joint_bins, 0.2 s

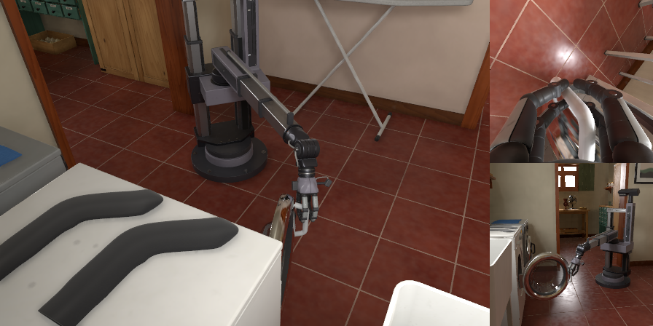R joints -6 207 202 -12 -63 14, 1049 60 458, 46 -13 -88, 88 -6 48, 5, tips 18 -11 147, 18 11 147, -18 11 147, -18 -11 147. Torso joints 344. Camera 1956 -377 1452, -78 19 -60, 26 96 -4

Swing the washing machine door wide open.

121 140 140 122 133 152 11 128 128 128 128 128 128 128 128 128 128 128 128 128
